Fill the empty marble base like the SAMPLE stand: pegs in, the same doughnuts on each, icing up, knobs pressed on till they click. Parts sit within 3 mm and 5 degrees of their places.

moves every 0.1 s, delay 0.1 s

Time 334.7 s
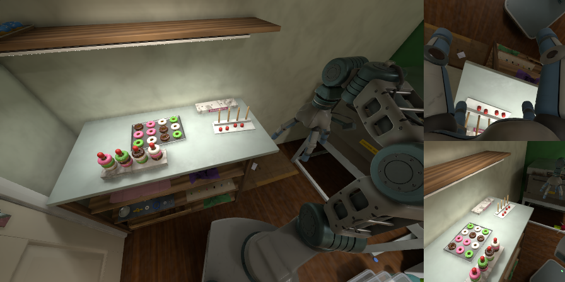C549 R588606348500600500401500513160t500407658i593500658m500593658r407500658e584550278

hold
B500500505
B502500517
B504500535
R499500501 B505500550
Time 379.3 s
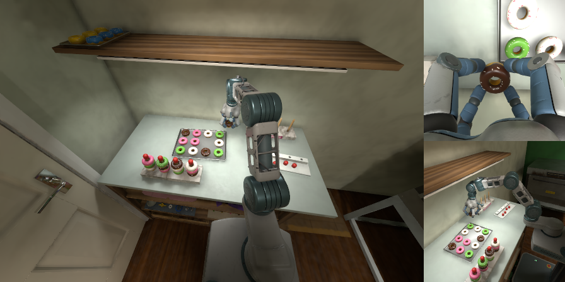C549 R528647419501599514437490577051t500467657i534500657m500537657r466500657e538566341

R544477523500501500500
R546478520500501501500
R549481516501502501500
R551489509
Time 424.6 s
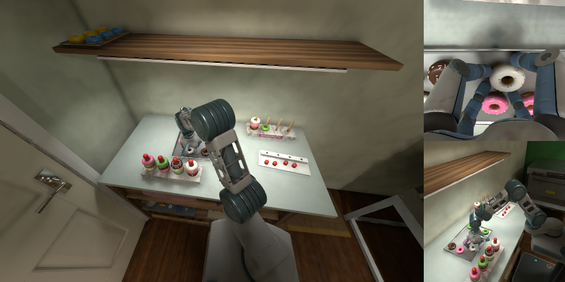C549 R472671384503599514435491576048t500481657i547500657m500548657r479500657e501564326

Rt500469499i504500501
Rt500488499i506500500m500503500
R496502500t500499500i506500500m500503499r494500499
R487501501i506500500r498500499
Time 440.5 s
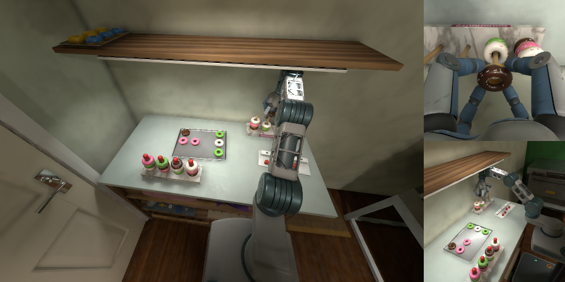C549 R592636429504599516439489579048t500467657i536500657m500534657r465500657e569577348

R499526501499500500500
R500528501498501501500
R500525501
R500519500
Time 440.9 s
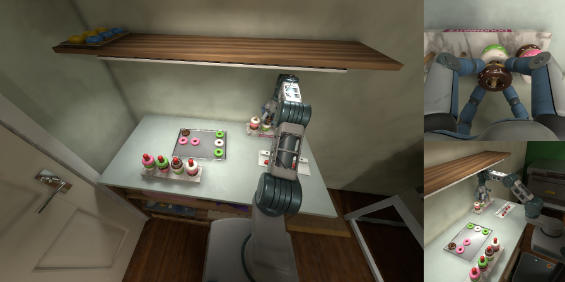C549 R591648429503599514440491579048t500467657i536500657m500534657r465500657e569578350

R500509500
hold
hold
hold
R500500499t500502499i496500499m500497499r504500499
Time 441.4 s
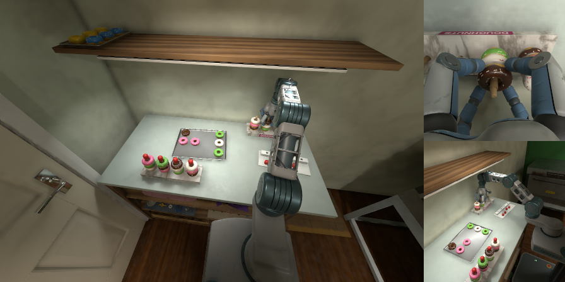C549 R591651429503599515440490579048t500467657i536500657m500534657r465500657e570579350

R500501500t500499500i501500500m500501500r499500500
R500501500t500498500i502500500m500502500r498500500
R500498500t500496500i504500500m500504500r496500500
R500485499t500488500i511500500m500511500r489500500
R498472500502499499500t500485500i514500500m500514500r486500500
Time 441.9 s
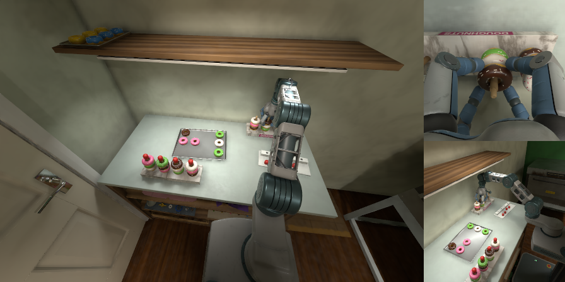C549 R591651429503599515440490579053t500464657i538500657m500537657r462500657e570579350

R490468502i510500500r490500500
R479473504t500494500m500506500
R464479508500500501500i502500500r498500500
R453482509
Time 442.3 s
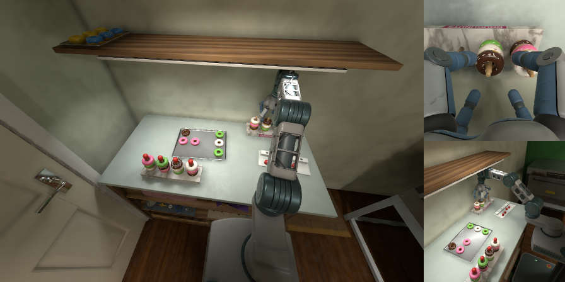C549 R587639430504599517439489579081t500450657i550500657m500550657r450500657e567576349

R447486508499499501500
R444491507499499501500
R444497505499499502500
R443501501
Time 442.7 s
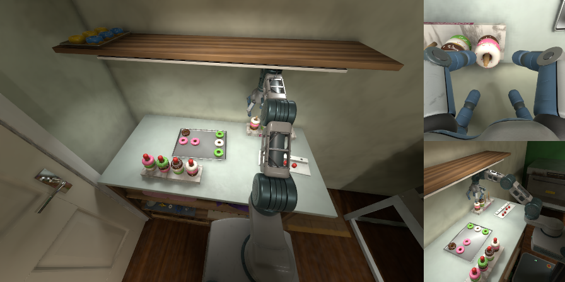C549 R566633433502599516439489578082t500449657i551500657m500550657r449500657e556577351

R445506497
R444510494
R446513491499499501500
R447515489
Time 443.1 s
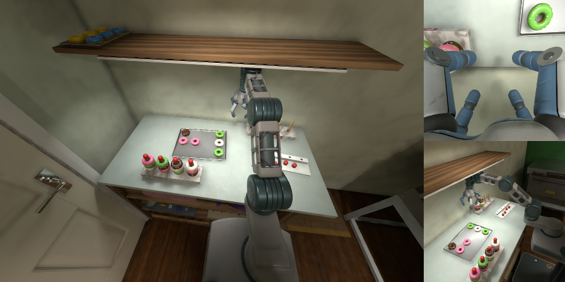C549 R541636432501599515438489578082t500449657i551500657m500550657r449500657e543575350

R448517487
R447516484500499499500
R448516483
R449515483
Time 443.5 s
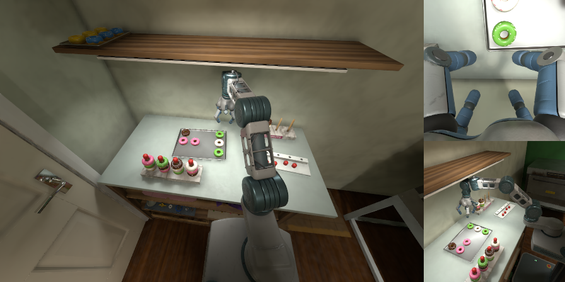C549 R518643426501599515437489577082t500449657i551500657m500550657r449500657e532572346

R449515483499499501500
R448513482
R448512482
R447510482
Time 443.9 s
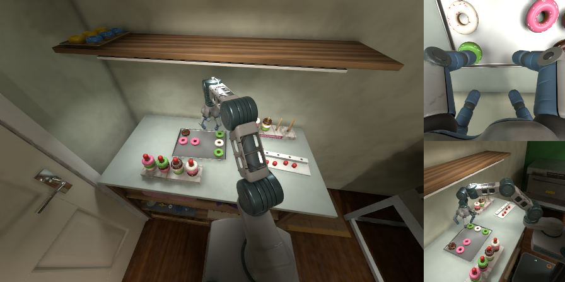C549 R496649419500599514437489577082t500449657i551500657m500550657r449500657e520572343

R447509482
R447507482500499501500
R447506482
R449504484499499500500
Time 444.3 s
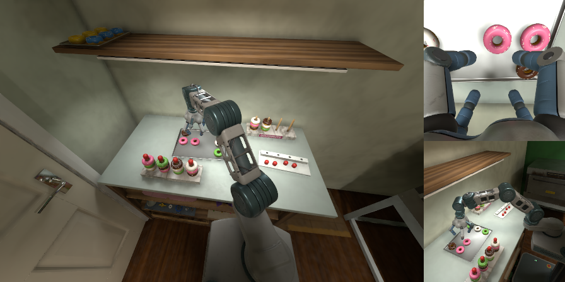C549 R473653411500599514436489576082t500449657i551500657m500550657r449500657e508574340

R457504487499499500500
R469503491
R485501496
R496500499
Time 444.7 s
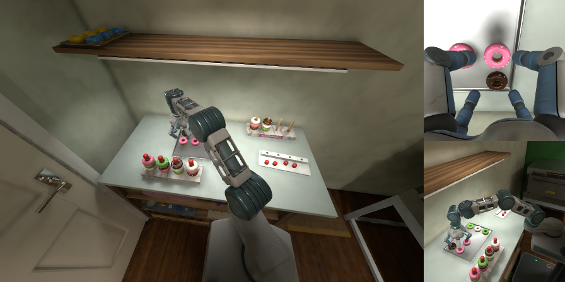C549 R455655405500599513436490576082t500449657i551500657m500550657r449500657e496579338

hold
hold
R500511499t500505500i496500500m500496500r504500500
R501523498
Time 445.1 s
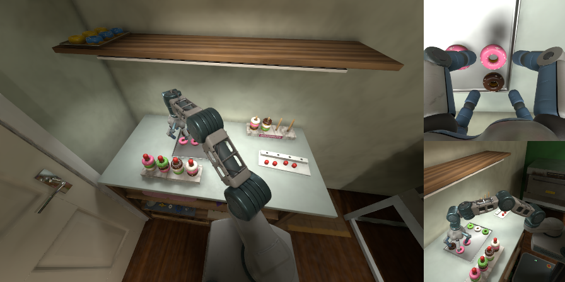C549 R454655405500599513436490576082t500449657i551500657m500550657r449500657e495580338

R501530499i496500500m500496500r504500500
R501531499t500504500i496500500m500496500r504500500
R500527499t500504500i496500500m500496500r504500500
R500519500t500504500i496500500m500496500r504500500
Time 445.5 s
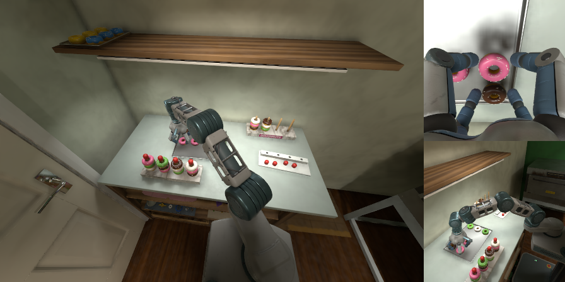C549 R454666404500599513436490576073t500454657i547500657m500546657r453500657e495582340

R501510500t500504500i496500500m500496500r504500500
R501503500t500504500i496500500m500496500r504500500
Rt500504500i496500500m500496500r504500500
Rt500504500i496500500m500496500r504500500
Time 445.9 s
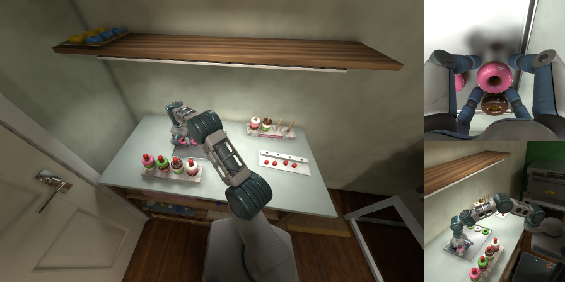C549 R454672404500599513436490576064t500459657i542500657m500542657r458500657e495584341

Rt500504500i496500500m500496500r504500500
Rt500504500i496500500m500496500r504500500
Rt500499500i496500500m500501500r504500500
Rt500501500i499500500m500499500r501500500
R500497500t500504499i495500499m500494499r505500499
R500485500t500507498i491500497m500490497r509500497
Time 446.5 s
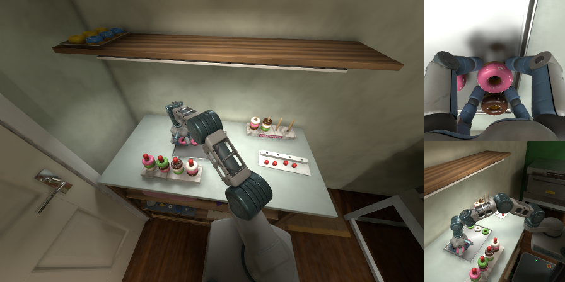C549 R454672404499599513436490576057t500463657i537500658m500539657r463500657e495584341

R501471500
R507458502
R514453506t500505499m500492498
R527457511501501501500
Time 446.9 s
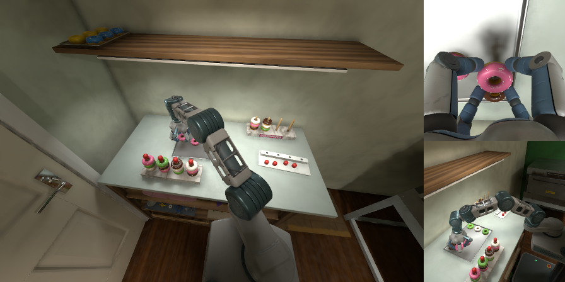C549 R455661405499599513435490576053t500465657i536500657m500537657r464500657e496580339

R538465516
R547474519
R549481520
R550486520
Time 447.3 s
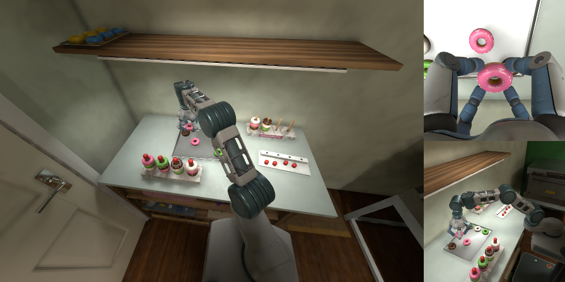C549 R470645411498599514436488576052t500465657i536500657m500536657r465500657e506573339

R552488519501501500500
R553489519
R553491518501501500500
R553493518501501499500
